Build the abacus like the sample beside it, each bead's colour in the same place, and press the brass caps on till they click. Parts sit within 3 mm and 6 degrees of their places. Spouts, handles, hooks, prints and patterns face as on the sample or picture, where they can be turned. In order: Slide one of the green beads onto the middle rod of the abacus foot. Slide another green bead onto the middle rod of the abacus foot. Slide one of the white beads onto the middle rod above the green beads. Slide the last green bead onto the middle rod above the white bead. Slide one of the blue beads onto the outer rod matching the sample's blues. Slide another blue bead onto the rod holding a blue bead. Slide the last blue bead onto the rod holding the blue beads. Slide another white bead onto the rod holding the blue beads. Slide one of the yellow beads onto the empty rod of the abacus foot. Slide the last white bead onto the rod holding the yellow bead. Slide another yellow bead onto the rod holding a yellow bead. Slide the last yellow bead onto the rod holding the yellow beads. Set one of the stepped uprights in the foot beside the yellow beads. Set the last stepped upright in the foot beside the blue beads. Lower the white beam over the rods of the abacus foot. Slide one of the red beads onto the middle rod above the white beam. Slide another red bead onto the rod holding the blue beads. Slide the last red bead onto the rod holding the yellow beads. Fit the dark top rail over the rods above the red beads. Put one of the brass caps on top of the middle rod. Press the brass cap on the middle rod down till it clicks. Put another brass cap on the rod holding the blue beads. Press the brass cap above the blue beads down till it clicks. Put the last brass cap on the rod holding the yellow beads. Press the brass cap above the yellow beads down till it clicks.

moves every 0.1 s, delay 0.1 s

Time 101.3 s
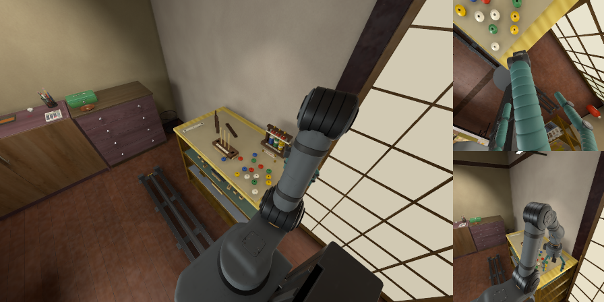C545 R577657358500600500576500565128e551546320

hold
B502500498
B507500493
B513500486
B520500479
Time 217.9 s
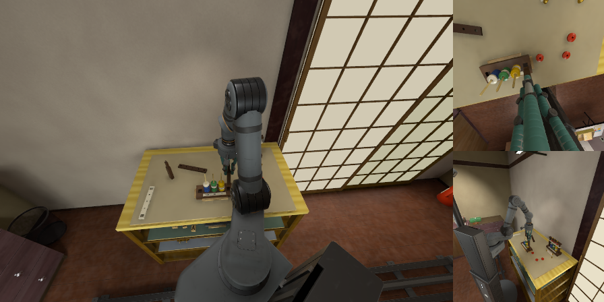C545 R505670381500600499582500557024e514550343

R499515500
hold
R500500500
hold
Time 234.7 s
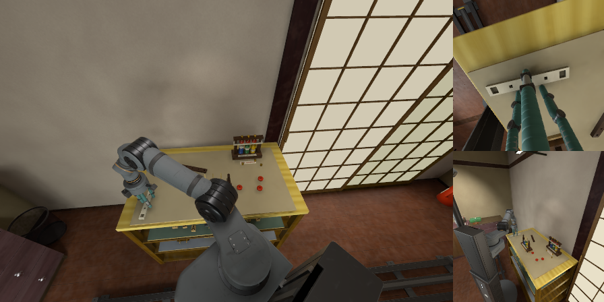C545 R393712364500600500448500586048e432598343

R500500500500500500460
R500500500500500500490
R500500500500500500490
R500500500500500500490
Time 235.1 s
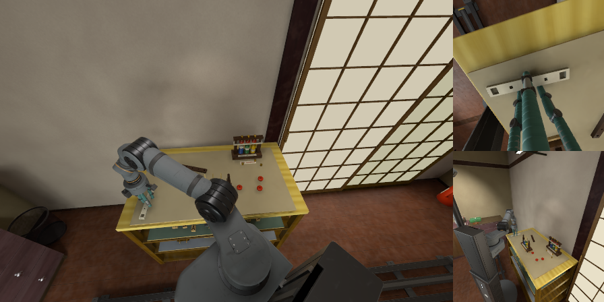C545 R393712364499600500448499586041e432599343

hold
hold
hold
R501490500
R503478501
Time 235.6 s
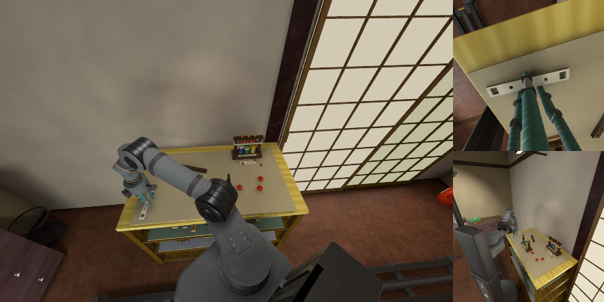C545 R393711364500600500448500586041e432599343

R510465501
R516459502500501500500
R522461503499506500500
R526467504499513499500e526473502
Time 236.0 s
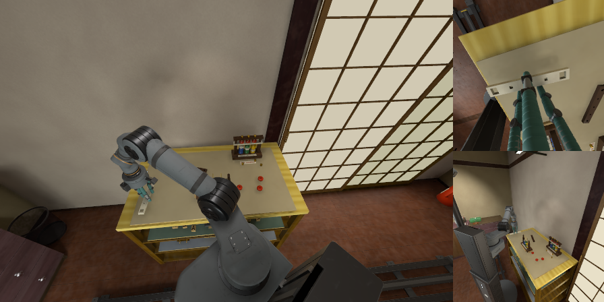C545 R398696365498600501450498586041e438587342

R530473504499517499500
R533476505499518499500
R534479505499518499500
R535482505500518499500
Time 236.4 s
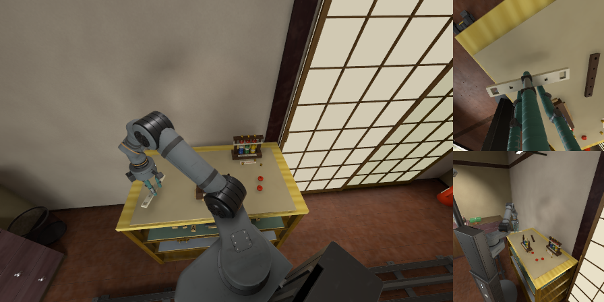C545 R411684367499600500472499596041e450575343

R536484505500518499500
R537484505500518499500
R537483505499518500500
R536483505499518500500
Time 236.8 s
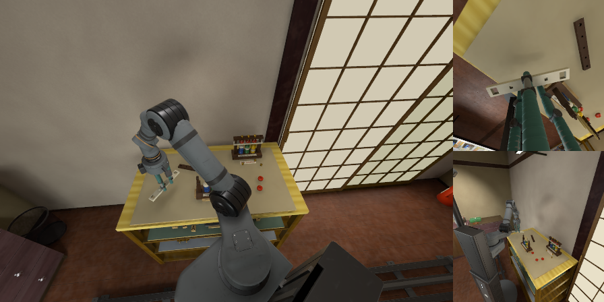C545 R427677369499600501499499600041e462565343

R536483506499518499500
R536483506500518499500
R536483505500519499500
R537483505500519499500
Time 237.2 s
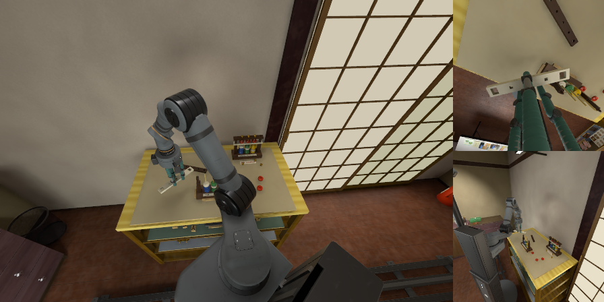C545 R441670371499600501523500597041e475558342

R537484505499518499500
R536484506499518499500
R536483506500518499500
R536483505500518500500
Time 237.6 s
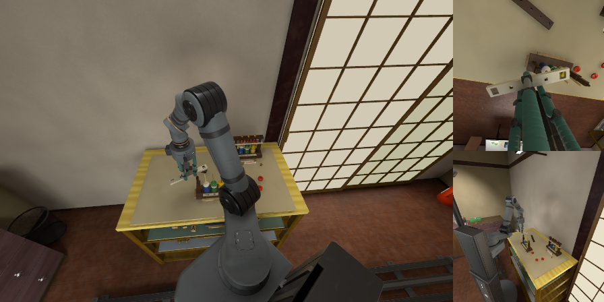C545 R458662373499600500552500585041e488552340

R537483505500518500500
R536484506500518499500
R536487506499518499500
R534492505499516499500
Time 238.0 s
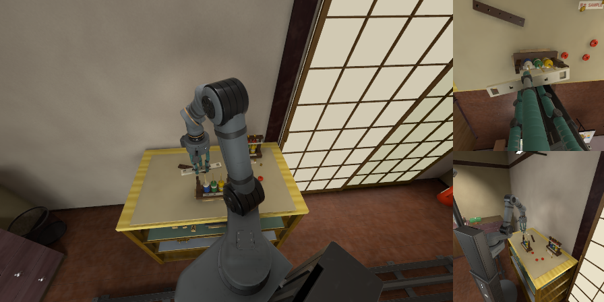C545 R474655376499600501573500568041e501548336

R527506504500511499500
R518520503500505499500
R508528501
R502526500500500500500
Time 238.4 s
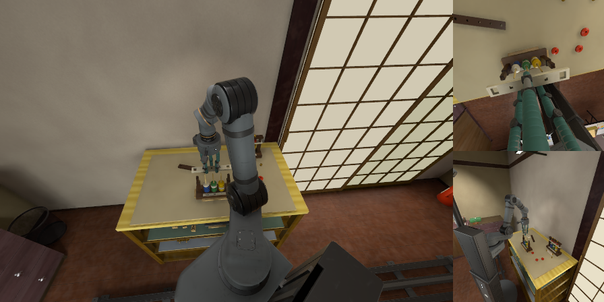C545 R484660377500600500582500557040e506548337

R500515500
R500505500
hold
hold
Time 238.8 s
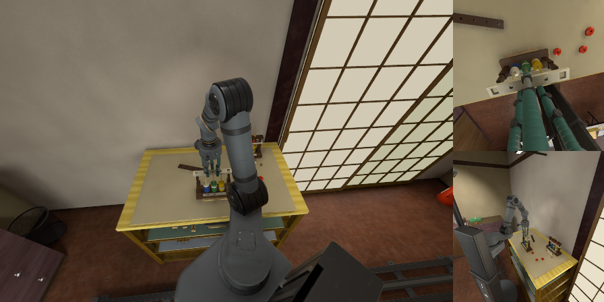C545 R485665377500600500582500557041e504550341

hold
R500505500
R500510500501500500500
R500512500
R500512500
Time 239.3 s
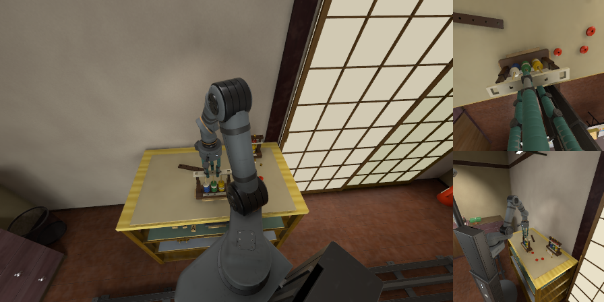C545 R485667377500600500582500557040e504550342

R500512500
R500512500
R500516501
R500521500
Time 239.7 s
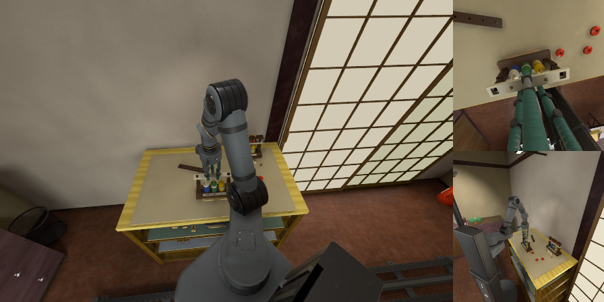C545 R485673377500600501582500557040e502552345

R500522500
R500518500
R500510500
hold
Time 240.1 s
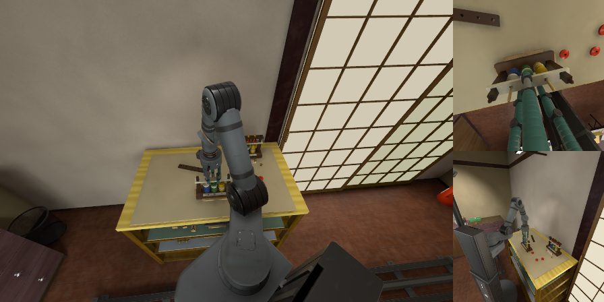C545 R485682377500600501582500557040e498556351

hold
hold
R500500500500500500514
hold
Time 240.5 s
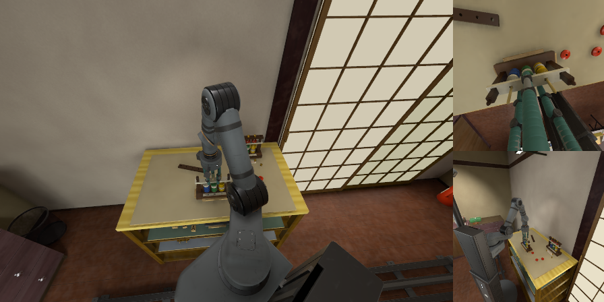C545 R485682377500600501582500557040e498557352

hold
hold
hold
hold
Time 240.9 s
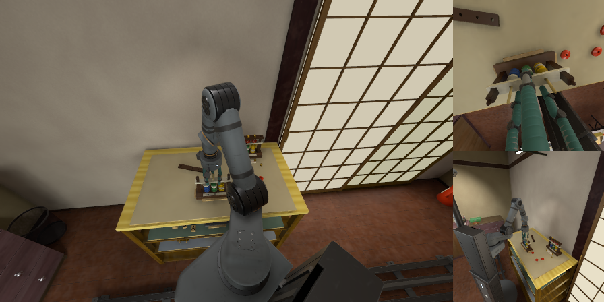C545 R485682377500600501582500557055e498557352

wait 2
R500490500
R501478500
R501465500
R502457500
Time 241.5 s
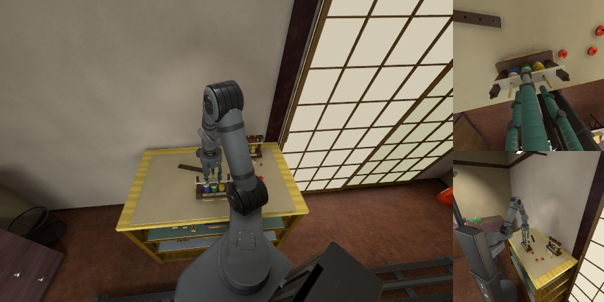C545 R485678377500600501582500557055e500554348

R508461501
R518473502
R532490503
R542504505499500500493
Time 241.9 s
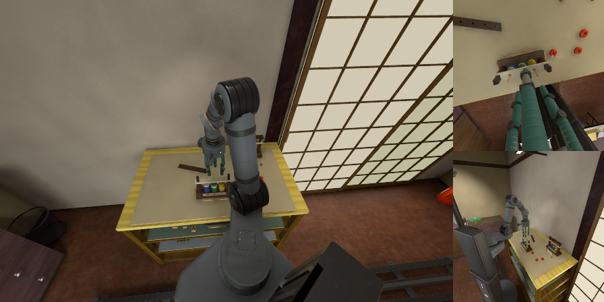C545 R490662378500600502582499557055e508548338

R548512506
R551515506
R551515505
R551515505
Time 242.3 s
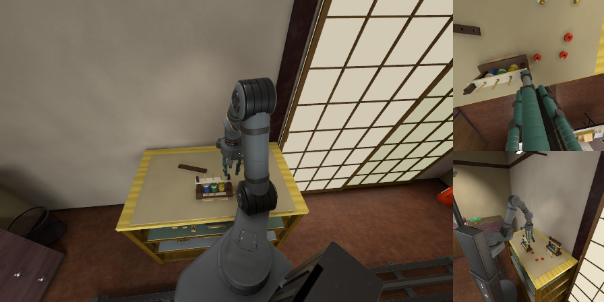C545 R511667380499600500582500557048e518549340

R550515506
R550516506
R549519506
R546524505
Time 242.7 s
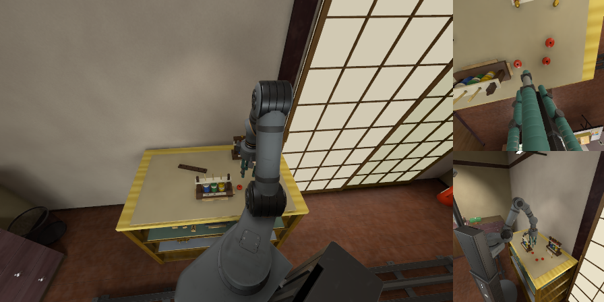C545 R533674382499600500582500557048e531552346

R541532505
R533538505
R523544503
R514546502
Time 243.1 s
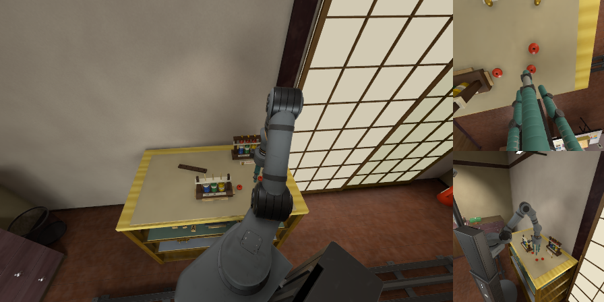C545 R549689384499600500582501557048e543561356

R507538501
R502528501
R500515500
R499505500
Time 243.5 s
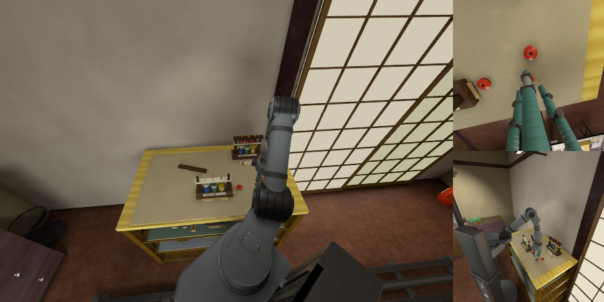C545 R552704384500600500582500557048e548573366

hold
R499500500
hold
hold
R500506500
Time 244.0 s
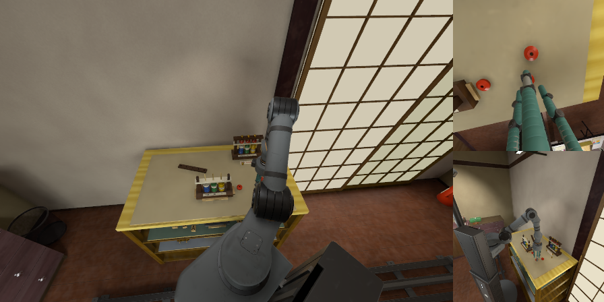C545 R552704385500600501582500557048e548574367

R500512500
R500515500
R500515501500500500460
R500510501500500500460
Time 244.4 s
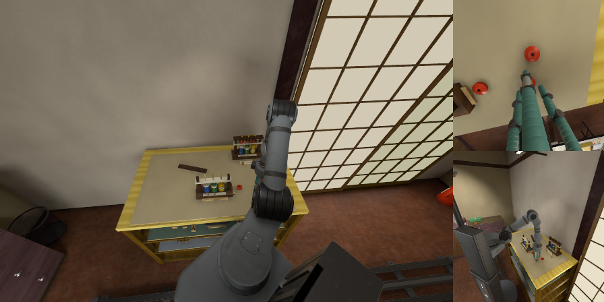C545 R552709385500600500582500557048e548578370

R500504500500500500460
R500501500500500500460
R500500499500500500464
hold
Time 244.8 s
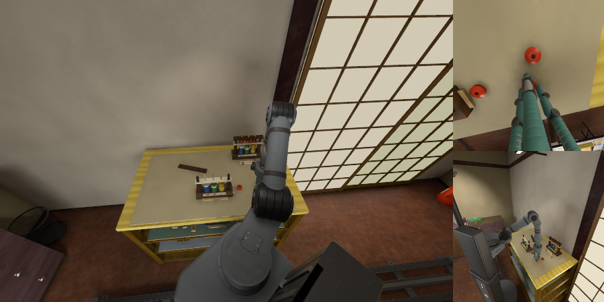C545 R552711385500600500582500557033e549580371

hold
hold
hold
R500490500
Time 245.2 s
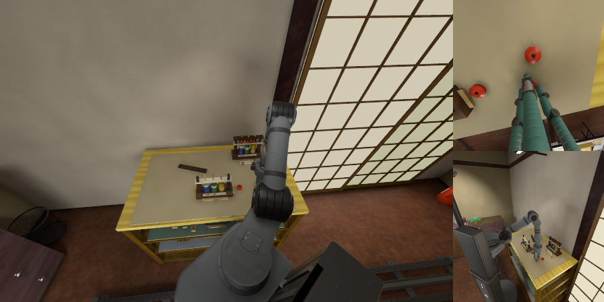C545 R552711385500600500582500557032e549580371

R500477500
R499462500
R498453500
R494449499e491464465
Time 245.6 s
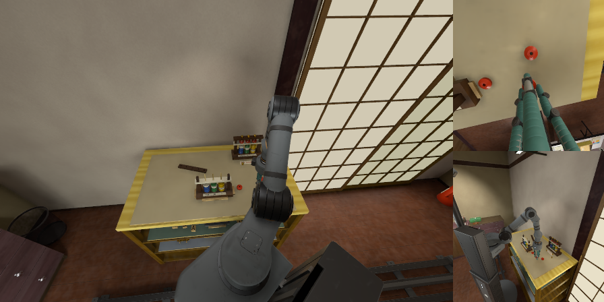C545 R552699385500600501582499557032e547572366

R488450498
R474459497
R459469496
R450476496
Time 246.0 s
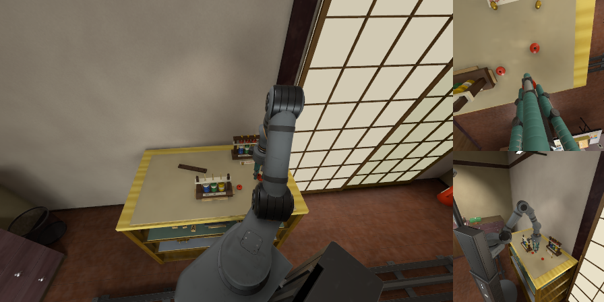C545 R544680384500600501582499557032e541558352

R448479496
R449479496
R449480495
R449480495
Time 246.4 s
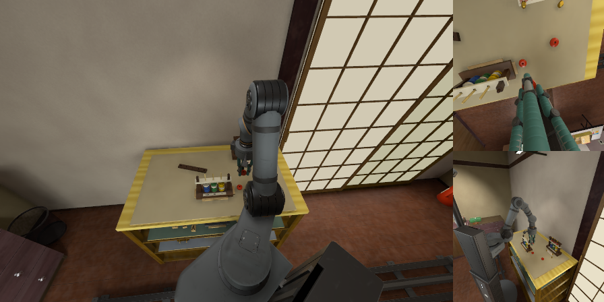C545 R522670382500600501582499557032e527551345

R449480496
R449480496
R450481496
R454488496
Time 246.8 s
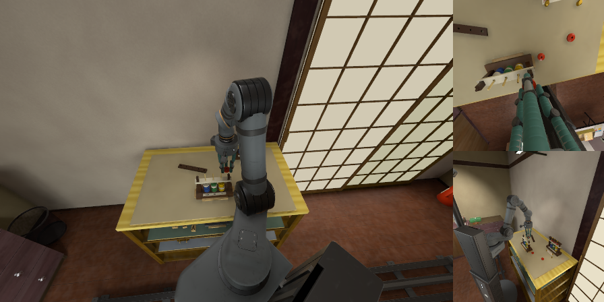C545 R500661380500600501582500557032e515548339

R461497497
R474509498
R486516499
R495513500
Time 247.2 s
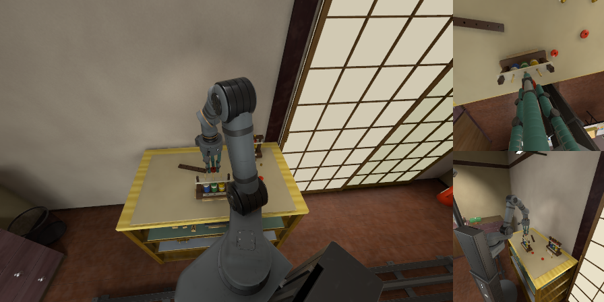C545 R486662379500600500582500557032e506549339

R499505500
R501501500
hold
hold
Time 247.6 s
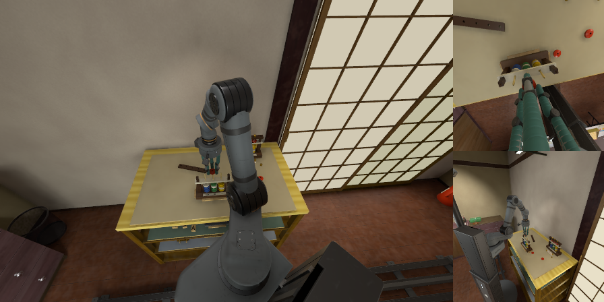C545 R485664379500600500582500557032e504550341

hold
R500506500
R501513500
R501520500
R500524500
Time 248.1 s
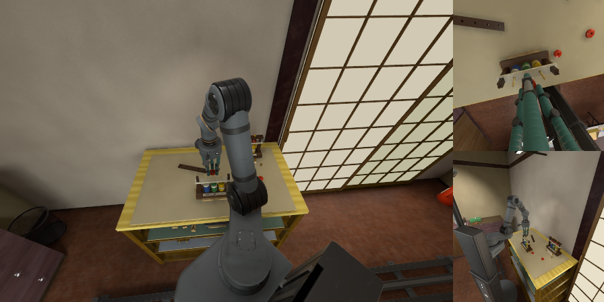C545 R485666379500600500582500557032e503551343

R500526500
R499524500501500500510
R500516500501500500506
R500507500
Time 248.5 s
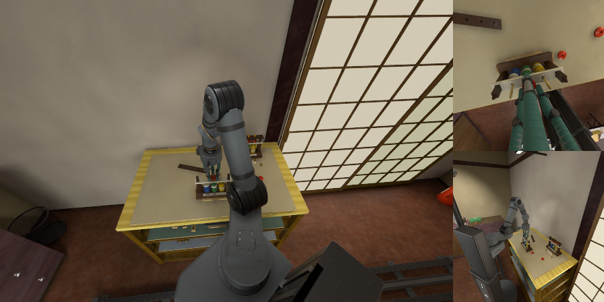C545 R485677379500600500582500557032e500555350

R500501500
hold
hold
hold
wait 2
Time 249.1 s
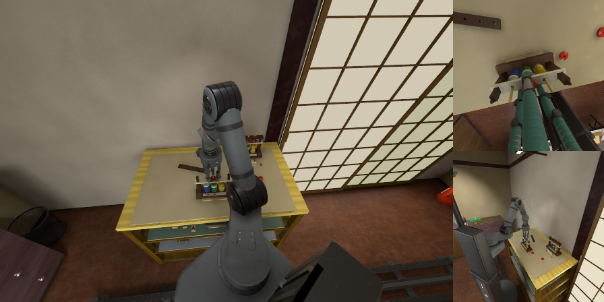C545 R485679379500600501582500557038e499555351

R500489500
R500476500
R501462500
R503455500
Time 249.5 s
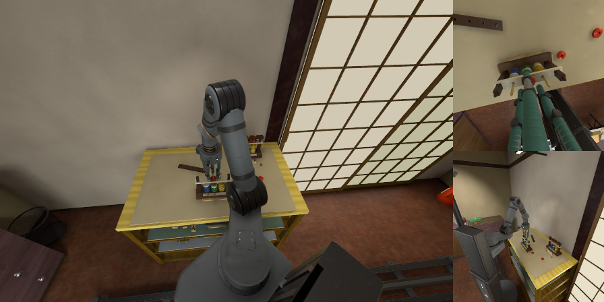C545 R485672379500600501582500557038e501553347

R511462503
R522476507
R536494512
R546508516499501500510
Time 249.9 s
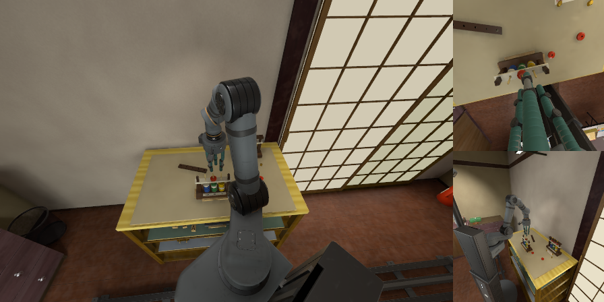C545 R491658381500600501582500557038e509548338

R551516516
R552517517500501500500
R552517517
R552517517501501499500
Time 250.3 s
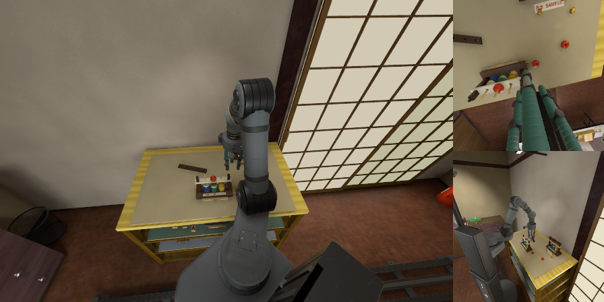C545 R513665388499600500583501556048e519550344

R551517516
R550517517
R550519516500501499500
R548523516
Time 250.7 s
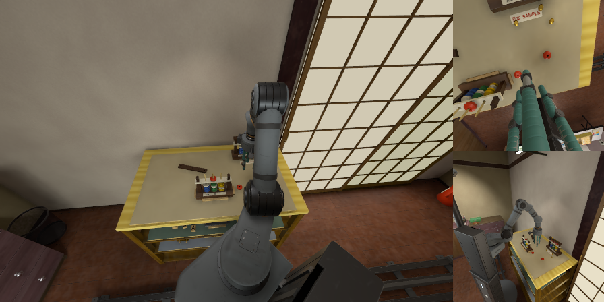C545 R535673395500600500583500556048e531556353

R543530514501501500500
R536538512
R526546509
R516549507
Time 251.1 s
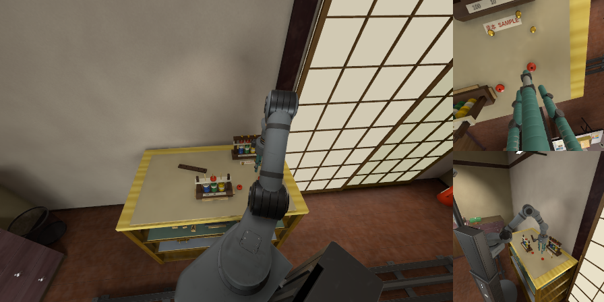C545 R552684400499600500584501555048e543566363

R508542504
R502531501
R499516500
R499506500
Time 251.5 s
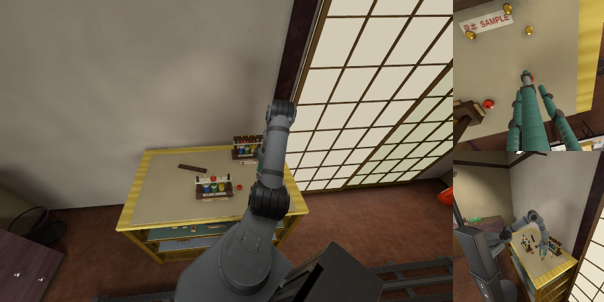C545 R556704402500600500584500555048e548579371

hold
hold
hold
R499505500
R499512501
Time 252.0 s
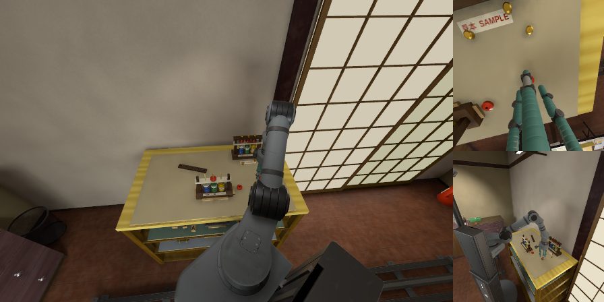C545 R556704402500600501584500555048e548580372

R500516501
R500515500500500500460
R500509500500500500460
R500504500500500500460
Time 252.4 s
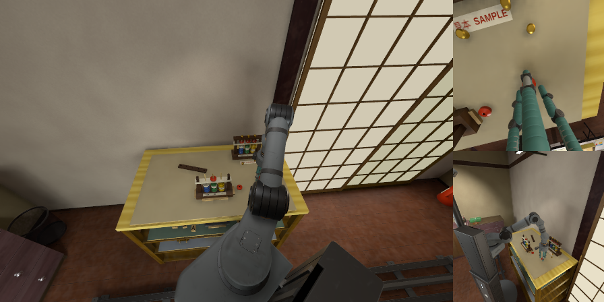C545 R556710402500600500584500555047e549584374

R500501500500500500460
hold
hold
hold
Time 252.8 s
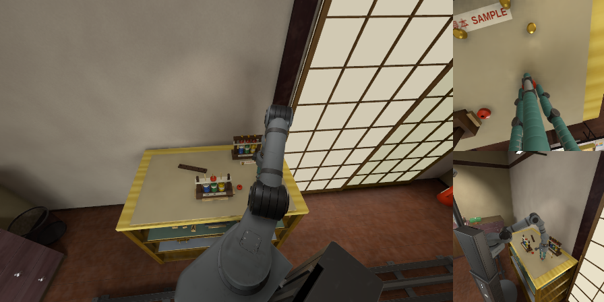C545 R556711402500600500584500555032e549585375

hold
R500489500
R500476500
R500461500e498472482
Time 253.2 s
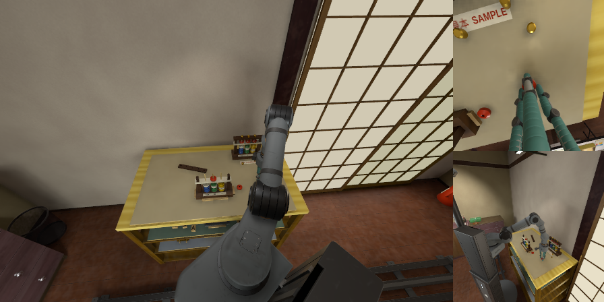C545 R556709402500600501584500555032e548584374

R498451499e497467476
R493447497
R486448495
R474453492
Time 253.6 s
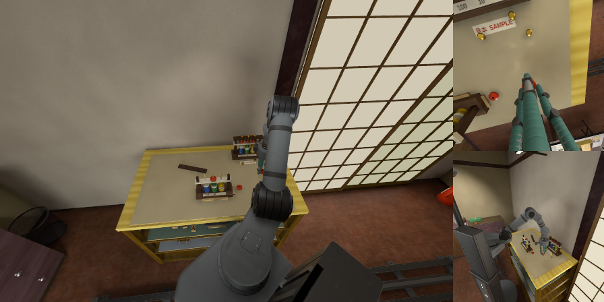C545 R555690402500600501584499555032e546570365

R463460490
R455471487
R450480485
R447485485
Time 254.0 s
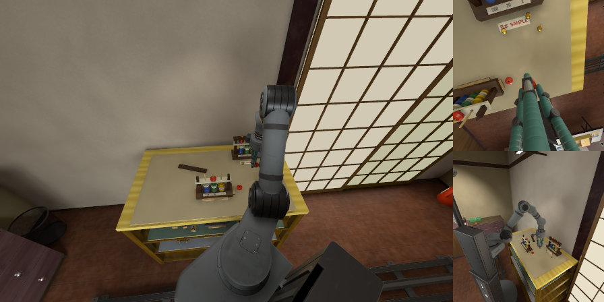C545 R541673398500600501584499555032e536558355

R446488484
R446489484
R447489484500500500500
R447489484
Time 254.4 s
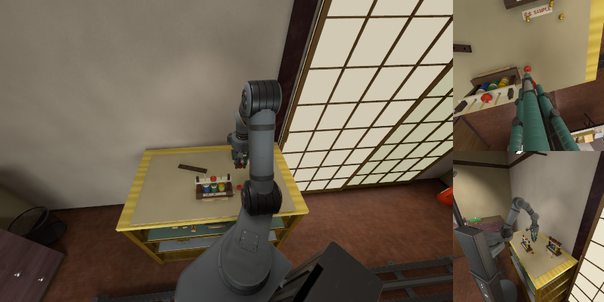C545 R518667391500600501584499555032e523552348

R447490484
R446490484
R447490485
R450492486
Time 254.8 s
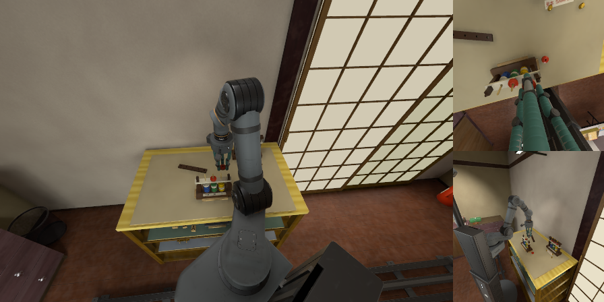C545 R498663385501600501584499555032e510550342

R455496487
R468506491
R483515495
R494513498
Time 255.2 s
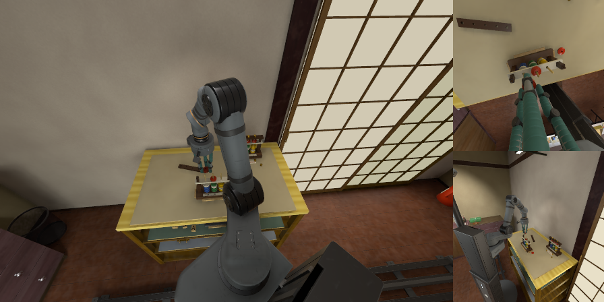C545 R476661379501600501584499555032e499550340

hold
hold
hold
hold
